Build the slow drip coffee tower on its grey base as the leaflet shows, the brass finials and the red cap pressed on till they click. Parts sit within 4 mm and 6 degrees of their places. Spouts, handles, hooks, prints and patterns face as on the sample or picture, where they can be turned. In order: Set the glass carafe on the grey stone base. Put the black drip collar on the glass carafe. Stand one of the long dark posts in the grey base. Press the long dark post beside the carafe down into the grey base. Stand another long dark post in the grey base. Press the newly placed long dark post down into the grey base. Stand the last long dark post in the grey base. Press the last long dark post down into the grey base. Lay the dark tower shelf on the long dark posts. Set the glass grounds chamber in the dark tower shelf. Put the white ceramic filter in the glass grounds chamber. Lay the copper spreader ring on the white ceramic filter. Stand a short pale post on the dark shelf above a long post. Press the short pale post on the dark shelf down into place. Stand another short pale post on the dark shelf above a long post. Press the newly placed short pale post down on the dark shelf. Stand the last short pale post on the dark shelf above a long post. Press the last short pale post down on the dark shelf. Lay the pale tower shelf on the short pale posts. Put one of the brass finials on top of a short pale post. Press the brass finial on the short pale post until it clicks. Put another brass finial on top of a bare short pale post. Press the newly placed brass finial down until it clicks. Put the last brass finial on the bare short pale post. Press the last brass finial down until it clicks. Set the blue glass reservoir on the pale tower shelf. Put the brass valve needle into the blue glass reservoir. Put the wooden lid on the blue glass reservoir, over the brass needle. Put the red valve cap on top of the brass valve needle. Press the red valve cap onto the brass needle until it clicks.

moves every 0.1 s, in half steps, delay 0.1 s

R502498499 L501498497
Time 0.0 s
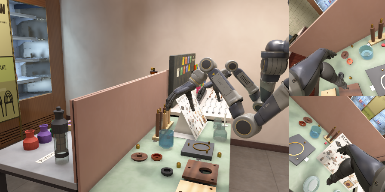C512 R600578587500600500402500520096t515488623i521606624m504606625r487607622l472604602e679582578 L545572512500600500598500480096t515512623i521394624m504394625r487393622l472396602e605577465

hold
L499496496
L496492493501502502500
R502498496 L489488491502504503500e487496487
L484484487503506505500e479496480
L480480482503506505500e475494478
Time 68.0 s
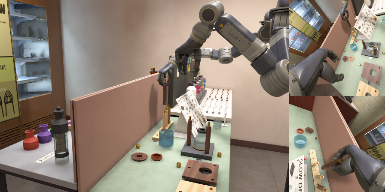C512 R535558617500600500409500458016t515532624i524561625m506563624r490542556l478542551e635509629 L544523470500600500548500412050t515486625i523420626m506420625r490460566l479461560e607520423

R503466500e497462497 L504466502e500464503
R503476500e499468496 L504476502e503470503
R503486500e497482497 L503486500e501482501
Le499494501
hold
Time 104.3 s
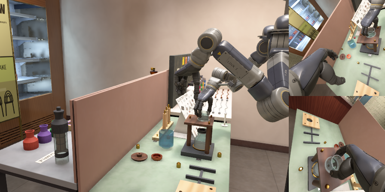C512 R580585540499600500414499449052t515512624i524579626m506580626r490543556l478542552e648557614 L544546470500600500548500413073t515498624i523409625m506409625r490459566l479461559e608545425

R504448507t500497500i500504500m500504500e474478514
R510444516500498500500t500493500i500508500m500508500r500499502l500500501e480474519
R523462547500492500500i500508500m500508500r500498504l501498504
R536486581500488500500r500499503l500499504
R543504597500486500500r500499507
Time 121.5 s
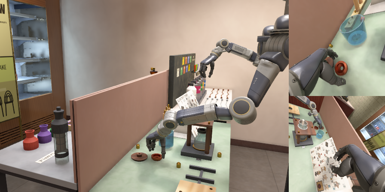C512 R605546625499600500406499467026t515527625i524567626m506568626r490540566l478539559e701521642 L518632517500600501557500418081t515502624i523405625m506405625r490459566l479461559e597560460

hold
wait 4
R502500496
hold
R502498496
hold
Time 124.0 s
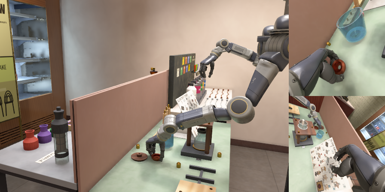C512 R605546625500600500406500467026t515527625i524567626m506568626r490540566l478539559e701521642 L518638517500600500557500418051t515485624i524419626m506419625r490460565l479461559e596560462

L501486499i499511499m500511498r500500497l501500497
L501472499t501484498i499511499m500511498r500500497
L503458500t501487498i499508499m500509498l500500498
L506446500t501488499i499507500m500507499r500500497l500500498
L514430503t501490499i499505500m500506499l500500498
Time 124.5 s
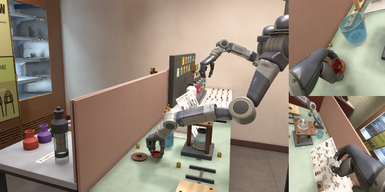C512 R605546625500600500406500467026t515527625i524567626m506568626r490540566l478539559e701520642 L518631517500600500557500418050t515485624i524420625m506420625r490460561l479461555e598561459

L525414506501502499500t500491499i500504500m500505499r500499497l500499498e512498472
L535406511t500492499m500504499l500499498
L541404514500504500500
L546406517t500493499r499499499l500499499
L552410517499504499500t500492499l500499500
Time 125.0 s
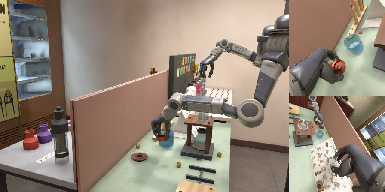C512 R605546625500600500406500467026t515527625i524567626m506568626r490540566l478539559e701520642 L526606520499600500555501417051t515486624i524420626m506420625r490459558l479460552e603562453

L560414520e506500489
L566420523501504499500t501489499i499505499m500505499r500499499l500499500e506500492
L573428524501504499500e509504497
L580434526500504500500r500499499l500500499e507504502
L587442530500504500500
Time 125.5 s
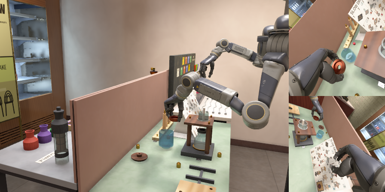C512 R605546625500600500406500467026t515527625i524567626m506568626r490540566l478539559e701520642 L544584527499600500553500415050t515486624i524420625m506420625r490458557l478458552e606563452

L588450532500504497500t501489499
L588452532500504497500
L588454529500504500500
L583458526500504500500
L572464523
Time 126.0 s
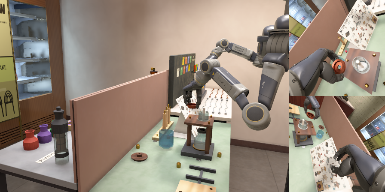C512 R605546625500600500406500467026t515527625i524567626m506568626r490540566l478539559e701520642 L569571535499600500550500413050t516485624i524420625m506420625r490457556l478459551e607565456

L556480518
L544500514500502500500
L527512508e514506500
L510516502e514506495
L503510497
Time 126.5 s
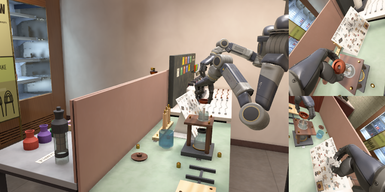C512 R605546625500600500406499467026t515527625i524567626m506568626r490540566l478539559e701520642 L580569540499600500549500413050t516485624i524420625m506420625r490457556l478459551e609566458

L500502497501502499500
L500500497
hold
hold
hold
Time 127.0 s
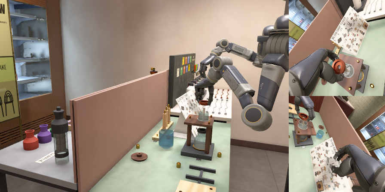C512 R605546625500600500406499467026t515527625i524567626m506568626r490540566l478539559e701520642 L580570540500600500548500412050t516485624i524420625m506420625r490457556l478459551e609567457

hold
hold
Lt499490499
L500498494
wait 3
L501504499499500501500
L501510499497500500500
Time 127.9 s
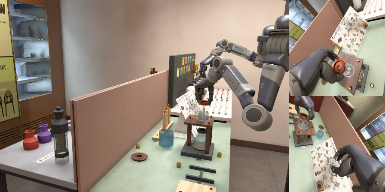C512 R605546625500600500406499467026t515527625i524567626m506568626r490540566l478539559e701520642 L580570539500600500548500412050t515486624i524420625m506420625r490457556l478459551e610567457

L501514499
L500514497t501489499
L502512496
L500512497
L501514499
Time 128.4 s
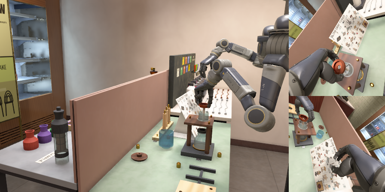C512 R605546625500600500406499467026t515527625i524567626m506568626r490540566l478539559e701520642 L580574539500600499548499412050t515485624i524420625m506420625r490457556l478459551e614568457

L503518497
L502522496
L501522499
L501518499
L500512497
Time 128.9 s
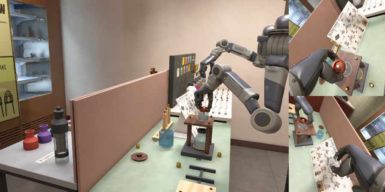C512 R605546625500600500406499467026t515527625i524567626m506568626r490540566l478539559e701520642 L580580539500600499548499412050t515485624i524420625m506420625r490457556l478459551e621570458

L502510496
L503510497
hold
hold
Lt502488499i499506500m500506500
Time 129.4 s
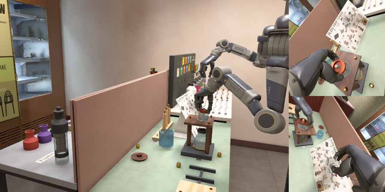C512 R605546625499600500406499467026t515527625i524567626m506568626r490540566l478539559e701520642 L580582539500600499548499412050t515485624i524420625m506420625r490457556l478459551e623571458

hold
hold
L501500499
L501498499
L501494499t500489499
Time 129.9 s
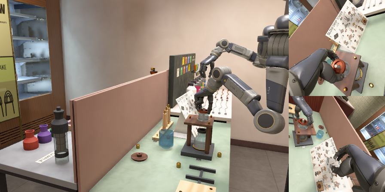C512 R604546625500600500406500467026t515527625i524567626m506568626r490540566l478539559e701520642 L580582540500600499548499412050t516485625i523420626m506420626r490457556l478459551e622571458

L504496499503498497500t500490499i499505499m501505499
L503500497506500492500t500491499m501504499
L499502496509500489500i499504500
L496504496509500489500t500492499
L496504496507500487500t500491499
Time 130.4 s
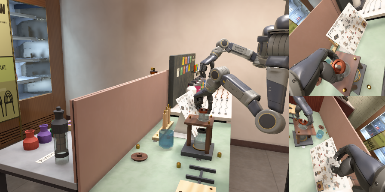C512 R605546625499600500406499467026t515527625i524567626m506568626r490540566l478539559e701520642 L580582540508600504548500412051t516486625i523419626m507420625r490457556l478459551e624571458

L497504494506500492500t500490498i500505499m500505499
L502502496504500496500t500488498i500506499
Lm500505499
L500502497
Lt500489499i499505500
hold
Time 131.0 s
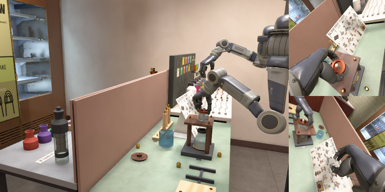C512 R605546625500600500406499467026t515527625i524567626m506568626r490540566l478539559e701520642 L580583539512599508548501413050t516486624i523420626m507420625r490457556l478459551e625571458

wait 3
R487504498500502500500t500492500i500508500m500507500 Lt500494500i500503500m500502500
R472510499t500489500i500511500m500511500 L501498499t500499500i501500500m500501500
R452518499 L501484499t500501500i500498500m500498500
R436522500500502500500 L500470497t500503500i500497500m500497500
R422528500500504500500e430496517 L500458497t500504500i499496500m500496500
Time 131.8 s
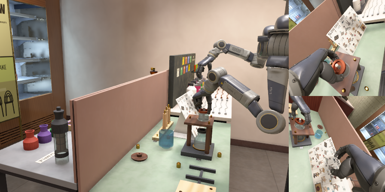C512 R596549625500600500405500467046t515517625i524577626m506578626r490540566l478539559e692521645 L580580539512599507548501413053t516487624i524418626m507419625r490457556l478459551e621570458

R414532502501504501500e421498512 L500448494t500508500i500493500m500493500r500501502l500501501
R411532502501504501500e418502507 L495440480t500508500i500493500m500493500r500502504l501503503
R412534501501504501500e418504501 L485438461499500501500r500501503l501502505
R412540501501504501500e421508495 L472452439497500503500r500501506
R415546501501504501500e421510490 L461466418497500503500r500501505
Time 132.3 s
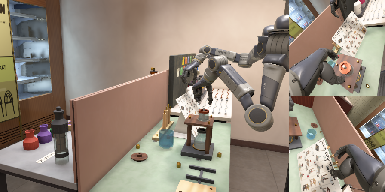C512 R572559627500600500404500471047t515516625i524578626m506579626r490540566l478539559e669521646 L577565534511599507548501412070t516496624i524410626m507410625r490459560l478461555e608564452

R421552501501504501500e427516484 L457472411498500504500r500501505l500499503
R426558501501504501500e433520479 L457474411498500504500r500500502
R432566501e437522475 L458476413496500504500r500500502l500500502
R439572503501504501500e441524470 L458476413496500504500
R448574503e448526469 L458474413498500504500l501500501
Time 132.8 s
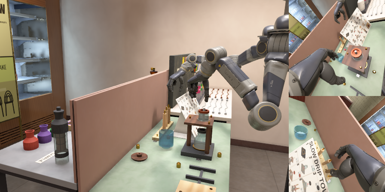C512 R550576627501600500403501474047t515516625i524578626m506579626r490540566l478539559e651527640 L565558509507600504549500413071t516497624i524410626m507410625r490460566l478460558e609560442

R455572502500504503500e453526468 L458474413498500504500l501500501
R467562501 L458474413496500504500
R479550501 L460474414496500504500
R490536501 L461474418497500506500
R497522500 L464476424e495460457
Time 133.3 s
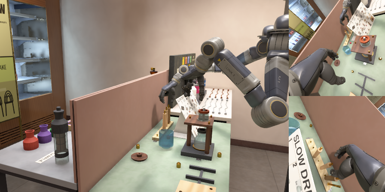C512 R540593628500600500403500476047t515516625i524578626m506579626r490540566l478539559e642532633 L552551485503600502549501413071t516497624i524410626m507410625r490460566l479461559e608553432

R501510499 L469480436497500503500e500456450
L477484447497500503500e499468467
L485488464e497484486
L492492480499500501500e496490493
L497496491
